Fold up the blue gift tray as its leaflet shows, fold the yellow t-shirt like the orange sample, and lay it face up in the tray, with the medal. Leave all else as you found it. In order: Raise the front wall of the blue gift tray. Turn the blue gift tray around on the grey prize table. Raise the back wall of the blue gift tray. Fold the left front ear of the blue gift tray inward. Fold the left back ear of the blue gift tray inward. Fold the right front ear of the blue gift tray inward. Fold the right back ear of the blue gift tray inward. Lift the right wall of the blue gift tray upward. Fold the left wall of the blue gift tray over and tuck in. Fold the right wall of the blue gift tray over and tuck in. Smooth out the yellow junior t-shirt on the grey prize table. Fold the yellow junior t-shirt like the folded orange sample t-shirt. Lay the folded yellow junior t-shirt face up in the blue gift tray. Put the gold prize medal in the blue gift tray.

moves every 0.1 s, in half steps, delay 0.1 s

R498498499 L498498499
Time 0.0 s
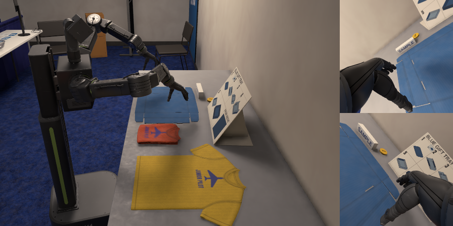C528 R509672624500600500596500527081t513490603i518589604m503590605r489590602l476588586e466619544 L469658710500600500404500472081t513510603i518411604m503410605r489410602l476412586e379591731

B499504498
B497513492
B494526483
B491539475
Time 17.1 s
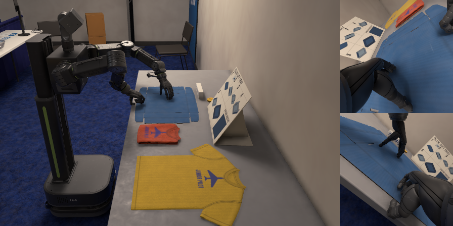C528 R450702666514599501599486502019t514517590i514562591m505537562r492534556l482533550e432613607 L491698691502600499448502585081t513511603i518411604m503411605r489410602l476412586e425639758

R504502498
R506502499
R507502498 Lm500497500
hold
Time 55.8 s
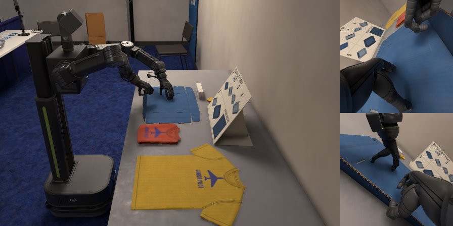C528 R464689671511599501599489503020t514517590i514562591m505537562r492534556l482533550e429607606 L492699690503600498448503585081t513509602i518411604m503410605r489410602l476412586e425639758

R524500499
R523502501
R521502499t500505500
R521504499
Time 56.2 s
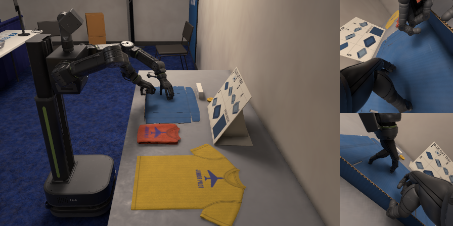C528 R467688671511599501599489503020t514517590i514562591m505537562r492534556l482533550e429607606 L492699690503600498448503585081t514509602i518411604m504410605r489410602l476412586e425639758

R521506499
R523506498
R521508499 Lm501515502
R520508498
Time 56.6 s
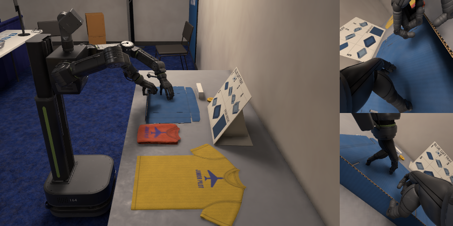C528 R470689671511599501599489503019t514517590i514562591m505537562r492534556l482533550e430608607 L492699690503600498448503585081t514509602i518411604m504410605r489410602l476412586e425639758

hold
hold
hold
hold
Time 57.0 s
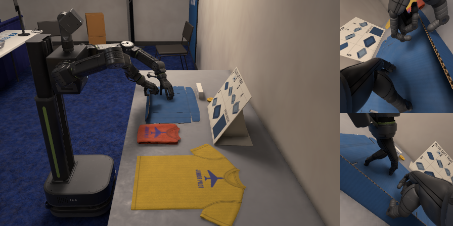C528 R472689671511599501599489503019t514518590i514562591m505537562r492534556l482533550e430609607 L492699690503600498448503585081t514509602i518411604m503410605r489410602l476412586e425639758

Rt500503500
hold
hold
Rt500502500
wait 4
Rt499502500
Rt499501500
hold
R498500499
R490498500 Lm502515502
R483496499
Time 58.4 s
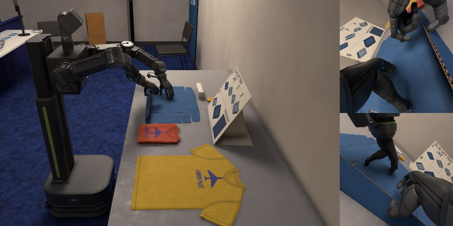C528 R472689671511599501599489503019t514517590i514562591m505537562r492534556l482533550e430609607 L492699690502600498448503585081t514509602i518411604m503410605r489410602l476412586e425639758

R478498498
R478498498
R478500498
R478502498e497492503
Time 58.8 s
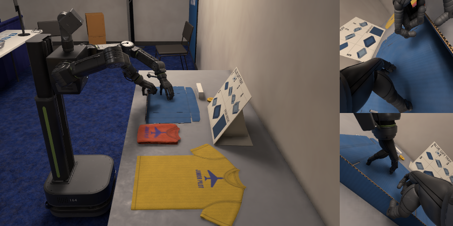C528 R468689671512599501599488503019t514517590i514562591m505537562r492534556l482533550e429608606 L492699690502600498448503585081t514509602i518411604m504410605r489410602l476412586e425639758

R477504499t500501500
R477504499
R477506499
R484506500
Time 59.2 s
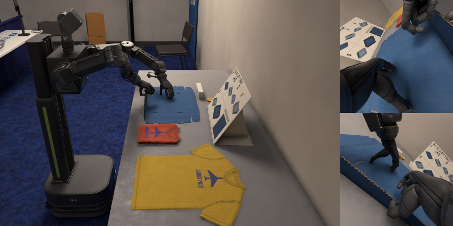C528 R464689671512599501599488503019t514517591i514562591m505537562r492534556l482533550e429606607 L492699690502600498448503585081t514509602i518411604m504410605r489410602l476412586e425639758

hold
Lm501515503
hold
Rt499500500
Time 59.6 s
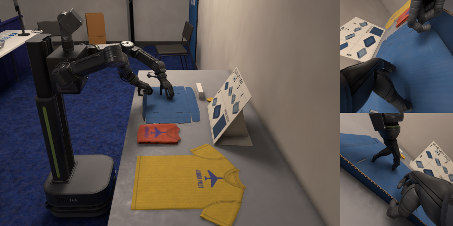C528 R462690671512599501599488503019t514517591i514562591m505537562r492534556l482533550e429607607 L492699690503600498448503585081t514509602i518411604m504410605r489410602l476412586e425639758

hold
R501500498t500500499
Rt501500500
hold
hold
Lt501498501
hold
Lm501514502
hold
Lt501497500
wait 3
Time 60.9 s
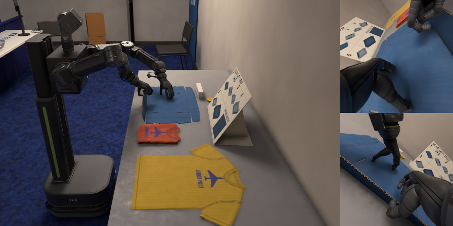C528 R462689671512599501599488503020t514517591i514562591m505537562r492534556l482533550e429606607 L492699690502600498448503585081t513509602i518411604m503410605r489410602l476412586e425639758

hold
hold
hold
hold
hold
hold
Rt499501499
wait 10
Rt501500500
hold
hold
R497504497
R491508495500502500500
R488512490
R489512485t499500500
R493512481t499500501
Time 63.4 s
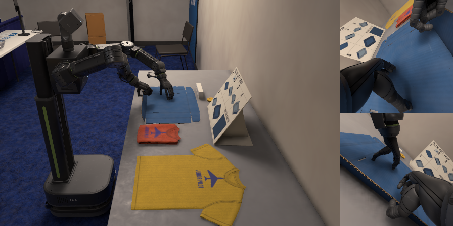C528 R461690670512599501599488502020t515517590i514562591m505537562r492534556l482533550e429607606 L492699690502600498448503585081t513509602i518411604m503410605r489410602l476412586e425639758

R498508477
R500506474
R502506473t500500499
R505504475t500500499
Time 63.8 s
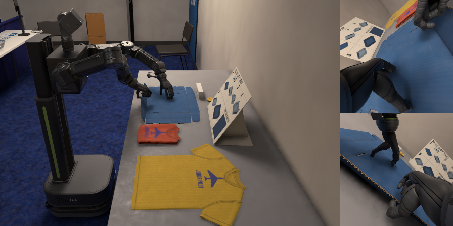C528 R460692666512599501599488502020t514517591i514562591m505537562r492534556l482533550e429608602 L492699690502600498448503585081t514509602i518411604m503410605r489410602l476412586e425639758

R508502478
R513498485
R518492491 Lm501514503
R524490496
